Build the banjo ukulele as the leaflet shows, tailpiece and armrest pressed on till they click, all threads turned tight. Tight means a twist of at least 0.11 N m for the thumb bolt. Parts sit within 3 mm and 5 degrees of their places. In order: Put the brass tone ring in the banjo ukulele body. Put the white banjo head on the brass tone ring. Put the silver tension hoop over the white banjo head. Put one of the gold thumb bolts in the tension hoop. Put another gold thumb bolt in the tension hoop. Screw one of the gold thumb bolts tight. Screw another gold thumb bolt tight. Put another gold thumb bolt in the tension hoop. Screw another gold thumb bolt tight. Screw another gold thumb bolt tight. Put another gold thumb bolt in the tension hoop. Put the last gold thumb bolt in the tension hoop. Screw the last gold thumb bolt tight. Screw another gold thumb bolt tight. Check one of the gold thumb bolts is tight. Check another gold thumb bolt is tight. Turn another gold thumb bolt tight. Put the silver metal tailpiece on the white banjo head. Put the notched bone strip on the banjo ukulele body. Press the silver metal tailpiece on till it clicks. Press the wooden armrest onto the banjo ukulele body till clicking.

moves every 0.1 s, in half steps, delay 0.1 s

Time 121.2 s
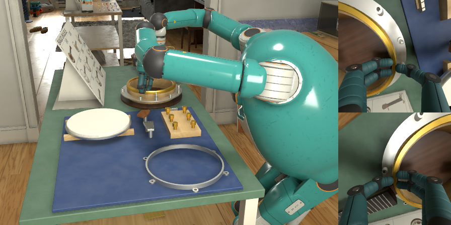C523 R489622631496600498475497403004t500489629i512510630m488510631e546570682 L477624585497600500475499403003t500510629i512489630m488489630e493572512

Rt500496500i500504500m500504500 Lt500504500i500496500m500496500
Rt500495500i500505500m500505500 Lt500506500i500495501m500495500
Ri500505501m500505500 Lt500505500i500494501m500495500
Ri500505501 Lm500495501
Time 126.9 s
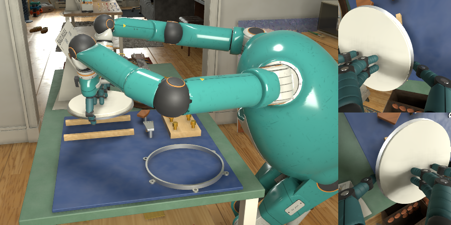C523 R445609554498593464495464407070t500455643i512542644m488543644e504572619 L444612518502594534496534406071t500545643i512457644m488457644e501575455

R552496590500504500500m500498499 L550498598500504500500t500491499
R552498590t500509499 L548500598500504500500
R552498592500502498500 L550500600498506500500t500491499i500502500m500502500
R552496592500504498500t500509499 L550500600
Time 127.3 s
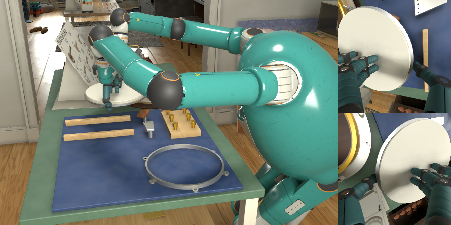C523 R456608574496593465492464407069t500456643i512542644m488542644e510574644 L454611538502594534494534406070t500545643i512457644m488457644e498574461

R552496592 L550500600500504500500t500490499
R552496592500502498500 L550500600500506500500i500503500
R552498592500502498500t500509499 L550502598
R554498592500504500500 L550500600498504500500
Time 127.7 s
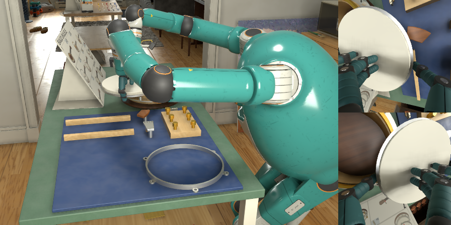C523 R469608597496593465489464407068t500456643i512542644m488541643e526575668 L466610561503594535491535407070t500545643i512457644m488457644e493574477

R554496592500504500500t500509499m500500501 L550500600498504500500t500490499i500504500m500503501
R552496590 L550500598498506500500t500489499
R548500584500502498500 L546506590
R542506572 L540510578498504500500t500489498m500504500
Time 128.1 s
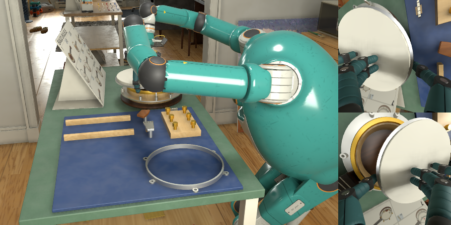C523 R479608615495593465487464407068t500456643i512542644m488542644e539573678 L475610579504594534488534407070t500544643i512457644m488457644e491573489

R526520542t500509499 L526524550t500489498i500504500
R512530516 L512534524i500505500m500505500
R502522500 L504526508
R500506496500500500500
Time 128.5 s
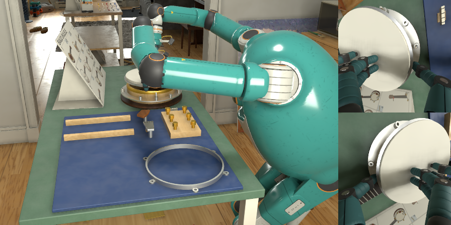C523 R485613626495593464486464408068t500457643i512542644m488542644e550573684 L480615590505594534487535407070t500544643i512457644m488457644e490575498

Rm500499500 L502502504t500488498m500505500
Rt500510499 Li500505500
Lm500506500
hold
Rm500499499
Lt500487498i500506500
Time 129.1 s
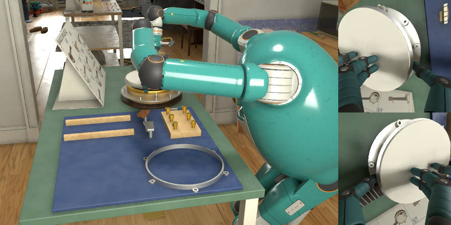C523 R485613626495593464486464408068t500457643i512542644m488541643e551573685 L480616590505594534487535407070t500544643i512457644m488457644e490575498

hold
Ri500501500 Lm500507499
Rm500501500
R500500496t500509498 L502506504m500507500
R500506496m500501501 L500510504
R498508496t500509498 L500512504t500486498
R498508496 L502512504
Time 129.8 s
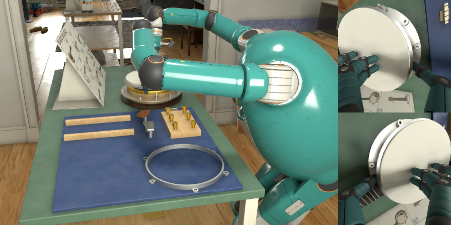C523 R485614626495593464486464408068t500457643i512543644m488542643e551573685 L480617590505594535487535407069t500544643i512458644m488458644e490575498

R500508494i500499500m500499500 L502512504i500506500
R500508494 L502512504
R500508494t500510499 L502512504
R500508494 L502512502
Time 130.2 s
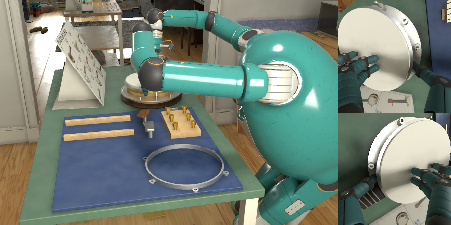C523 R485616626495593464486464408069t500457642i512543644m488543644e551574685 L480619590505594535487535407069t500544643i512458644m488458644e490576498

R500508496 L502512502t500485498
R500506496 L502512504
R500506496m500498500 L502512504
R500506494 L502512504
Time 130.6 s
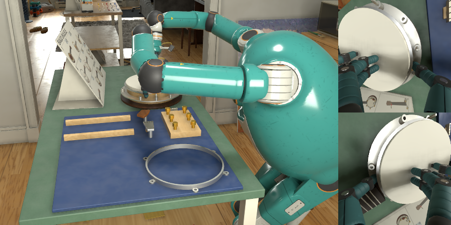C523 R485618626495593464486464408069t500457642i512543644m488543644e551574685 L480621590505594535487535407068t500543643i512458644m488458644e490578497

R500504494
Ri500498500
Rt500511499 L502502504i500506501
Rm500498500
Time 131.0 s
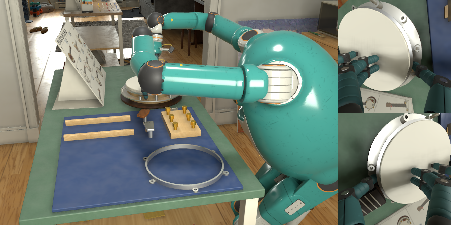C523 R485620626495593464486464408069t500457642i512542644m488543644e551575685 L480622590505594535487535407068t500543643i512458644m488458644e490578497

Rt500507503i500503504m500502504 Lt500489502i500502504m500501504
R500496496t500503504i500507504m500506504 L502502502t500493503i500497504m500497504
R500496498t500502504i500508504m500507504 L502502500t500494503i500496504m500495504
R500498500t500502502i500504500m500504500 L502504500t500496502i500495502m500494502
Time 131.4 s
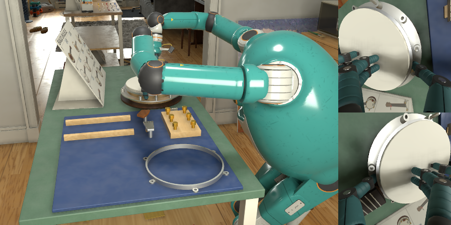C523 R485620626495593464486464408073t500456645i512546647m488545647e551575685 L480622590505594535487535407068t500543645i512458646m488458646e490578497

R500498502t500501501 L500502500t500498501i500496501m500495501
R500498504t500500501i500499499 L500500498t500500501i500497500m500496500
R502496504t500499500 L500498496t500502501m500498499
R502490506t500498500 L500492494t500503500i500498499
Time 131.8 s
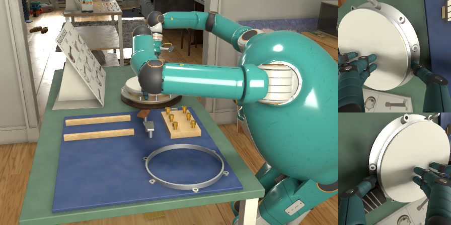C523 R485619627495593465486464408077t500455647i512549647m488549647e551574685 L480622589505594534487534407073t500542647i512452648m488451648e490578497

R500484506t500496499 L498486494t500504499i500499498
R500478504t500496499 L498476496t500506499m500500499
R500470502t500502499i500496500m500496500e500484498 L500468496t500499497i500501499m500502499
R500452498t500509492i500489491m500488491 L500450494t500492491i500509494m500510492
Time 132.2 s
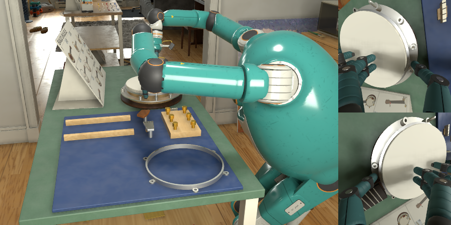C523 R486616628495593464486464408080t500452647i512549647m488549647e552573685 L480619588505594533487534407078t500546646i512451647m488451647e490576496

R498440486502498502500t500511489i500489490 L498436484498500502500t500489488i500512491m500511491
R494452454504494506500t500509488i500487485m500487485 L494450452494498504500t500489486i500514486m500513485
R488468424506492510500t500510489i500489490m500489490 L488468420492496506500t500491490i500512488m500512489
R486486406508490512500t500508493i500489494m500489494 L484488400490494506500t500493495i500511493m500511493
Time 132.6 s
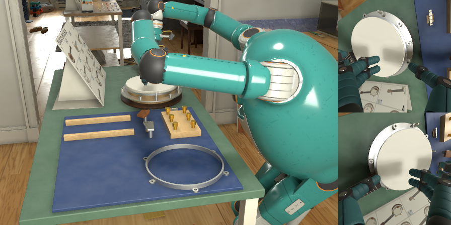C523 R485604621493594466490465407053t500464635i512533634m488533635e545570681 L479607581502595531487531406051t500534633i512466635m488466635e492568489

R486498400508488514500i500490498m500490498 L484498396490494508500i500510497m500511498
R488502400508488514500t500503499i500488500m500488500 L486502398490494508500i500512500m500512500
R488502400508488514500t500503500i500495500m500494500 L486502396488494508500t500498500i500505500m500505500
R488502400508488514500t500506500i500495499m500494499 L484502396488494508500t500495500i500505500m500505500
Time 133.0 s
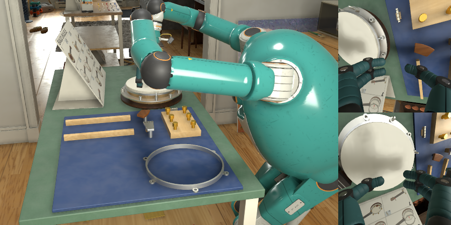C523 R482604603487595471500471404034t500471629i512523631m488523631e534571674 L476606561496597525489524404034t500528630i512476631m488477631e494567476

R486502402508488512500t500506500i500497499m500497499 L484504396488494508500t500494500i500504500m500503500
R488504402510488512500i500497500e440486426 L484504398488496508500
R488504402510488512500t500504500m500499500e444486420 L484504398490496508500t500496500
R488502402510486512500t500504500 L486502398490494508500t500496500
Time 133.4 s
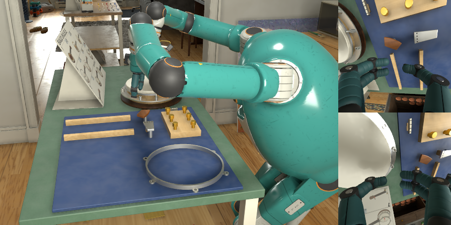C523 R479604581481595476511478403023t500477630i512518630m488517630e520570659 L472607538489598516492515402024t500523630i512482631m488482631e500566459

R488500402510486512500t500501500i500499500m500499500 L486500398490494508500t500496500
R490504408508488512500t500503498i500497498m500497499 L486504398488494508500t500499499i500502499m500502499
R490502416508490512500t500501500i500499500m500499500 L484502398488494508500t500498500i500500499m500501500
R492502434506492508500t500502500i500501500m500501500 L486502402490494508500
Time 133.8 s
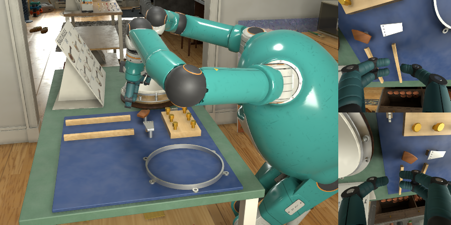C523 R475605558474595482523488403018t500480629i512516630m488516630e508568636 L468607512481598507496507400019t500520629i512484631m488483631e513565441

R494502452504494506500 L486502408492494508500i500499500e554488452
R496500476 L490502428492496506500
L492500450494498506500
R500500500500500500500 L496502474
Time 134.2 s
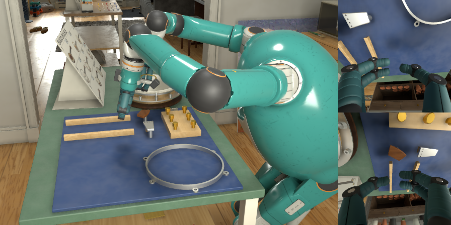C523 R474605549471595484527492404018t500482629i512517630m488517630e506567629 L465608494476597501499501400018t500518630i512483630m488483631e522564433

hold
hold
hold
B498500504
